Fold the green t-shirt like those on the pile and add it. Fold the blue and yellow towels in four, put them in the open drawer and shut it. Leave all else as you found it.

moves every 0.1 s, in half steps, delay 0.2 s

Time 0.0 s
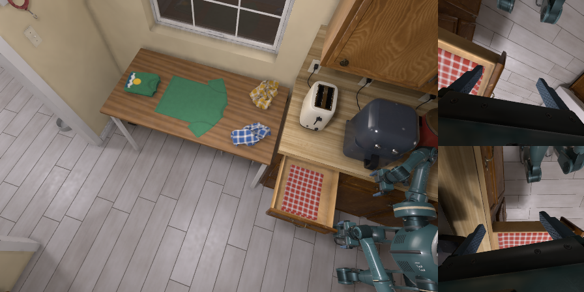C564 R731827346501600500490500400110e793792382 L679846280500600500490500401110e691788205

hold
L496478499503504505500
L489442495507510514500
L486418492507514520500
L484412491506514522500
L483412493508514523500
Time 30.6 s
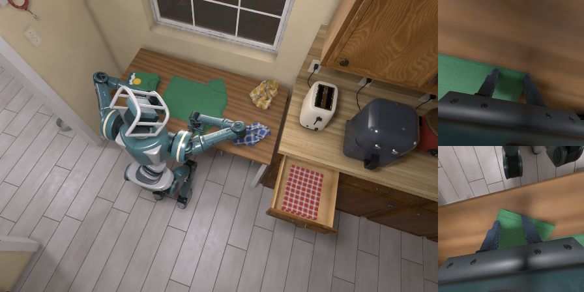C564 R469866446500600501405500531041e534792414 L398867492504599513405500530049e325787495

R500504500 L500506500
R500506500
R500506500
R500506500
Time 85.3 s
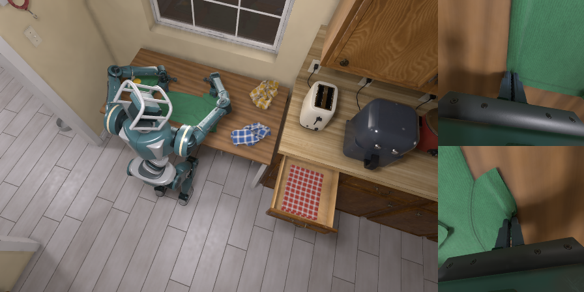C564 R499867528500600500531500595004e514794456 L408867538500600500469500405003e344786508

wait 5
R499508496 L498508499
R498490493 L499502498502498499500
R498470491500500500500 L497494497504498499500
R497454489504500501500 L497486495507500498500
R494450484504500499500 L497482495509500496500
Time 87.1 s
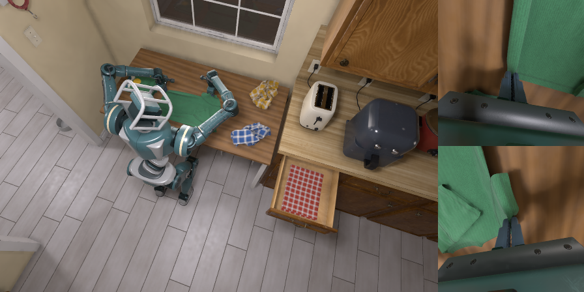C564 R495847515502600506531494595004e525781443 L406860534505599516470517406003e335780505

R483478448504500499500e521480460 L494492482514500495500
R483482448504500499500 L494492482514500495500
R481488445504500499500 L495494480514500495500
R481492445504500499500 L493494480514500495500
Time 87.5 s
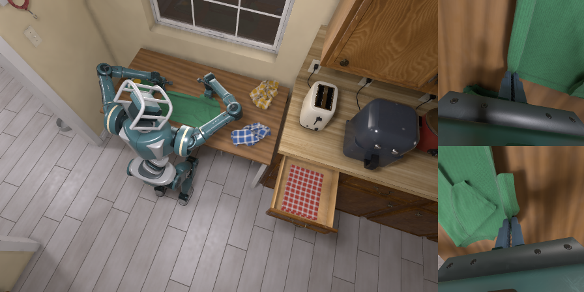C564 R491841504503599510531490595004e530777434 L405858530508596526470527408003e330778503

R481496445505500497500 L493496481516500496500e489490493
R483502446 L494500482516498496500
R483508446502500499500 L495502480514500495500
R482512450504500499500 L494504482514500495500
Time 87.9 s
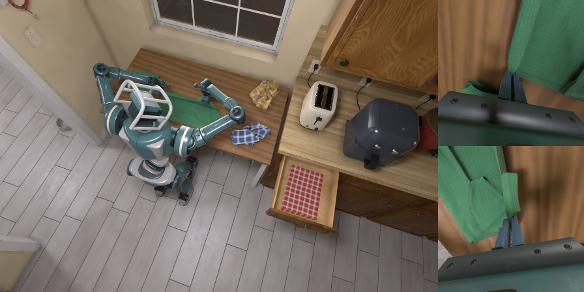C564 R487839492504599514530486594004e534777427 L404857526512592536472538412003e328776502

R482516452504500499500 L494504484513500497500
R485522455504500499500 L496506484513500497500
R486528459504500499500 L496508484511500497500
R487530463504500499500e506508487 L495510486512500495500
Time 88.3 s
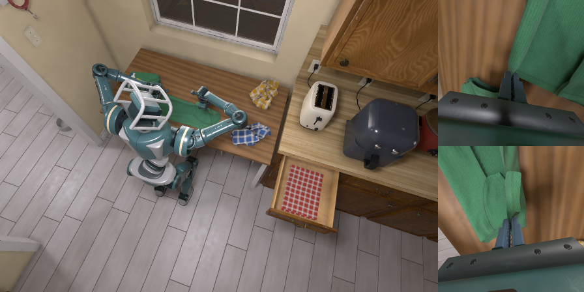C564 R483842481505598517530482594004e536779421 L403857522514588545473547416003e326778502

R488534466e505508491 L495512488511500497500
R491536471502500499500 L496514491511500497500
R492542475502500499500 L498514493509500496500
R494544482502500499500 L500514494509500496500
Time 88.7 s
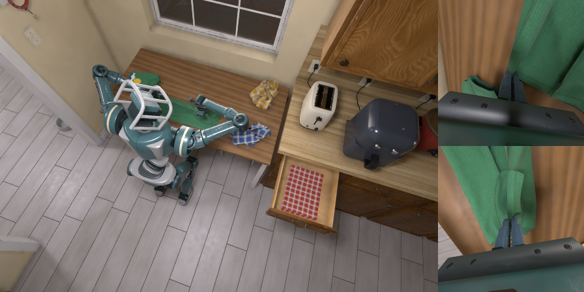C564 R481849473506598520530479593004e537781419 L402859519517584552474555420003e325781502

R495546488502500499500 L499516496509498498500e512510507
R498542493 L499516496507500498500
R499526496502500501500
hold
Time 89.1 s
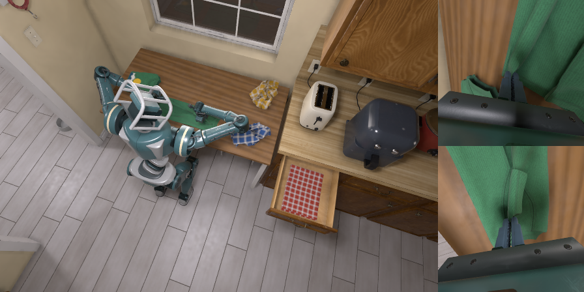C564 R479859470507597522530477593004e538786421 L401863518518580558476561424003e327784503

hold
R500500500
hold
hold
hold
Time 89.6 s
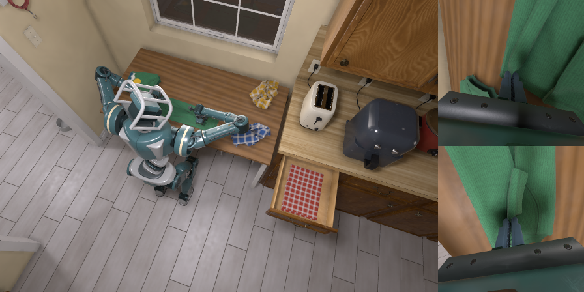C564 R479861469507597522530477592004e538786421 L401863518519579558476561425003e326784503

L500500500500500500510
R500502500501500498504 L499500502502500501505
R500504500501500498510 L501498504501500502504
R500504500 L501496504
R500504500 L501494504
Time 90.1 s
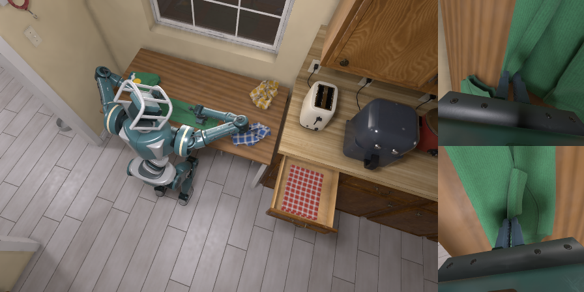C564 R479861469508597523530476592013e538786421 L401863518519579558476561425007e327784503

R500504500
R498504499 L500500500
R496504491496500501500 L498500491496500501500
R493502481491498504500 L494502482491500502500
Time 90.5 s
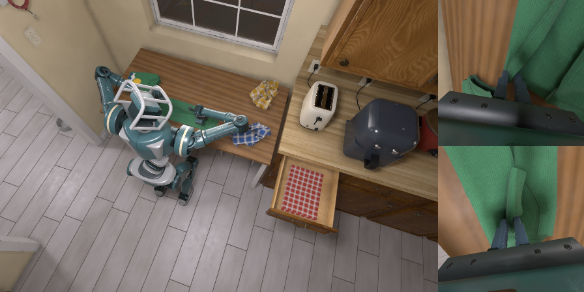C564 R479862469508597522530476592014e538787421 L401863518518579558475561425014e327783503

R492500477488498505500 L494502478489500503500
R492500477488500505500 L494500478489500503500
R492502477487500503500 L495500480489500503500
R490502477487500503500e498492506 L493500480489500503500
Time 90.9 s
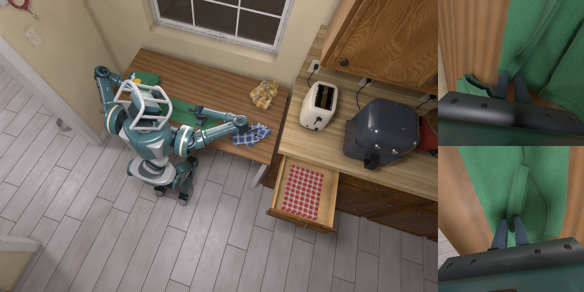C564 R477862465505599515530484594014e538787421 L400863514517583553474555421014e326782503

R491502479486500505500 L494502478488500505500
R491502479488500505500 L494502478488500505500
R491502479489500503500 L495500478489500503500
R491498479489498503503 L495496480487500503503
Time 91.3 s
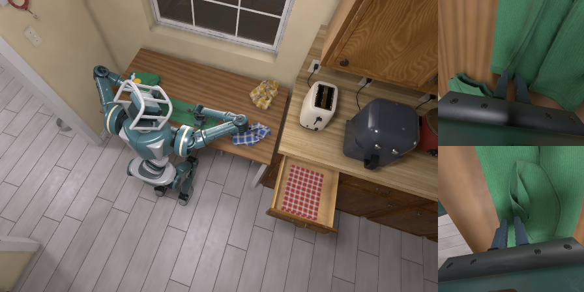C564 R476863460502600506530494595014e537786422 L399863510514588545473547416014e326781502

R493476494491490502500 L499476487486510507500e494470490
R496454514496482501503 L507454498485518510504e495454486
R498442522500478500500 L510444503483522510500e492456483
R498442522500478500503 L510444501483522510503e496460484
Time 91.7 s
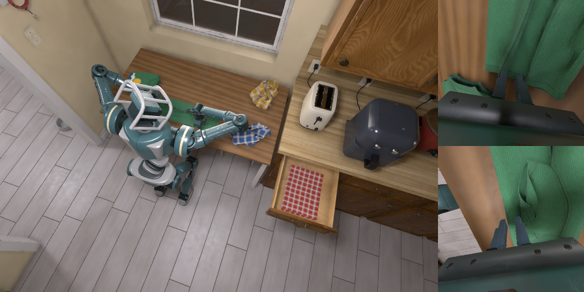C564 R474856460500600500521500598020e537784422 L399856507512593534463536414021e324775500

R498442524500478500500 L510442501483524510500
R498442524500476500503 L510440501483524510503
R498442522500476500500 L508442500483524510500
R498442522500476500503 L508442500482524512503
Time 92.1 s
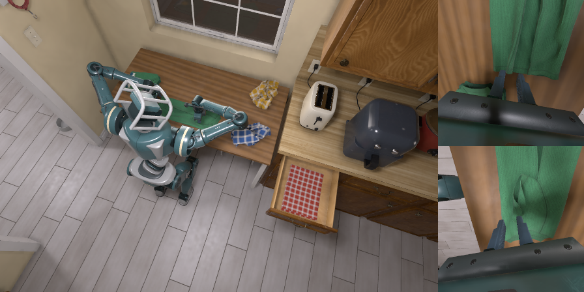C564 R474845464500600500507500600026e535778423 L401845507510597522448523418027e323768497

R498442522500478500500 L508442500482522512500
R498442522500478500503e488472507 L508442502483522510503
R498442522500476500500e488472507 L508442502483524510500
R498446522500478500500e490478508 L506446502485522510500
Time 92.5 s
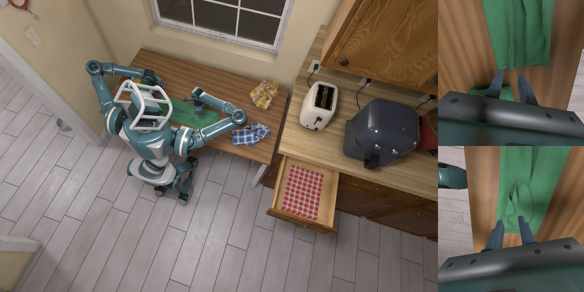C564 R473833469500600500489500599032e534773424 L403833508504600508434509426033e326764497

R500468515500488500500 L504466499490514506500
hold
hold
R501500498
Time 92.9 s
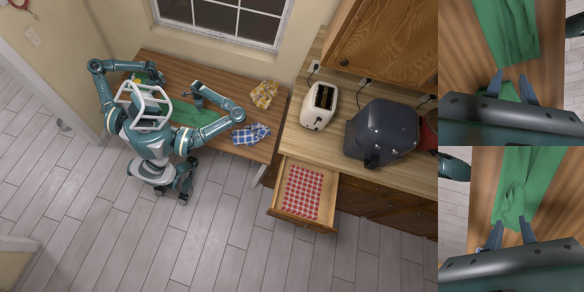C564 R473825472500600500479500598032e532770425 L404825508500600500426500433033e329762497

hold
R500500500
B499502500
B495508500
B489517500
B484524500
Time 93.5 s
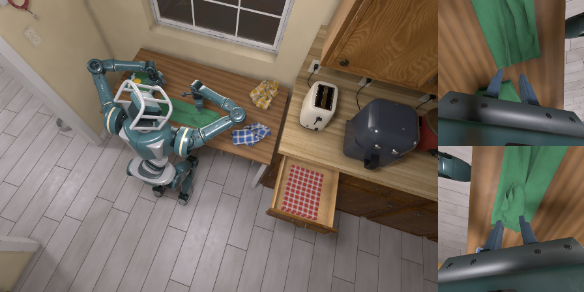C564 R472825472500600500479500598032e531770425 L402825507500600500426500433033e327762496

B481529500
B481529500
B483526499
B487520499
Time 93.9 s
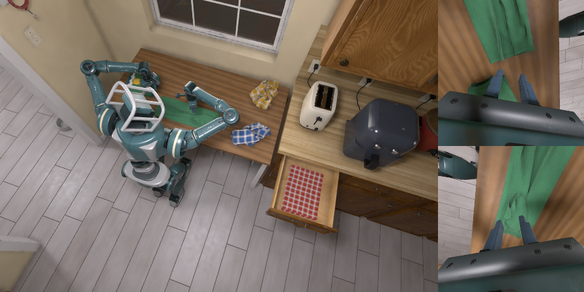C564 R460825468500600500479500598032e517770421 L391825504500600500426500433033e314762493

B492513500
R502500501500498500500
hold
R502502501500500500500
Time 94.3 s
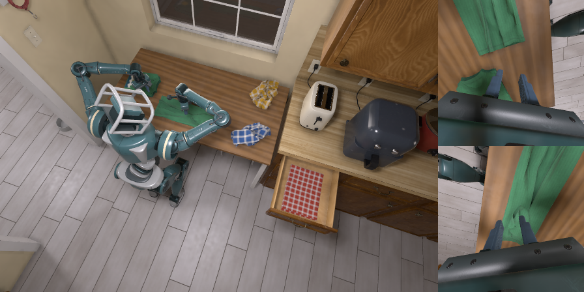C564 R451825466500600500479500598032e510770419 L382825502500600500426500433033e307762491

hold
R498500499
hold
hold
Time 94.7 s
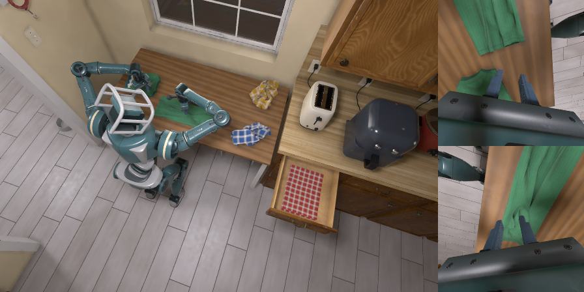C564 R452825466500600500479500598032e511770419 L382825502500600500426500433033e307762491

R486504527499488502500 L504506493502512501500
R472510557498474501500 L507512488506526500500
R465512569496468501500 L508516486506532500500
R465512567498468501500 L509516484506532500500
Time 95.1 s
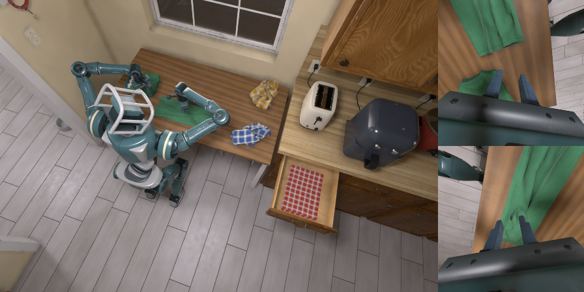C564 R449826472499600499470501595032e508770425 L383826500500600502420501440033e308763491

R466512565497470503500 L509516484506530502500
R467512568497470503500 L509516484506532502500
R467510568497470503500 L508516486506532500500
R466510565499470502500 L508514486506530500500
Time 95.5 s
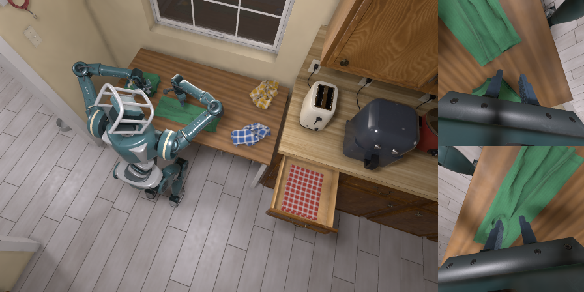C564 R442829487498600495449503586032e499772439 L385830497500600506408503461033e309764493

R466512565499470502500e450508549 L509514484506530500500e508498502
R468512566497470503500e446508548 L510514484506530500500
R468512566497470503500 L510514484506530500500
R466514564499470502500 L509518484506530502500
